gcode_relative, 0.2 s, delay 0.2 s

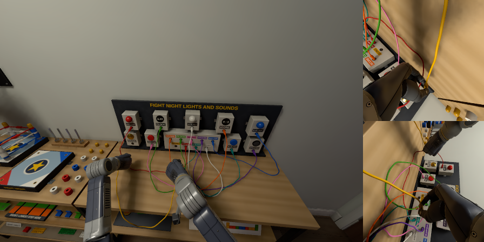R 507 42 111, 75 -29 -60, 42 90 8, 1, tips 13 35 124, 16 58 125, 6 45 63, -10 42 57, -21 41 51. L 579 387 57, 66 63 -41, -39 75 53, 1, tips 13 -35 124, 16 -58 125, 7 -44 64, -10 -43 57, -22 -41 52. Base. Camera 122 8 626, 84 7 -54, 8 -100 0

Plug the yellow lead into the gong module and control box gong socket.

T1 G91 G1 X31.4 Y9.3 Z-10.2 A0.3 B0.1 C6.7 S0.0
T1 M100 (little) -0.4 1.0 0.1
T2 G91 G1 X27.6 Y-1.2 Z-0.4 A0.2 B1.8 C-6.4 S0.0
T2 M100 (thumb) -0.6 -0.5 0.1
T2 M100 (index) 0.2 0.4 -0.4
